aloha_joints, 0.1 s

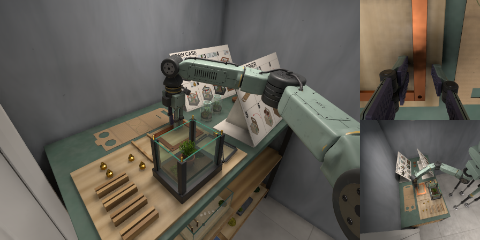R joints 47 93 -86 78 92 -95 -61, 822 -87 30, 0 0 -100, 100 3 0, 34. Torso joints 604. Base. Camera 312 295 444, 66 -53 -53, -63 -77 -1
[0.826, 1.623, -1.492, 1.362, 1.604, -1.657, -1.058, 0.28, 0.604, 0.000, 0.000, 0.000]

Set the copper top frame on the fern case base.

[0.828, 1.627, -1.498, 1.363, 1.608, -1.652, -1.058, 0.28, 0.604, 0.000, 0.000, 0.000]
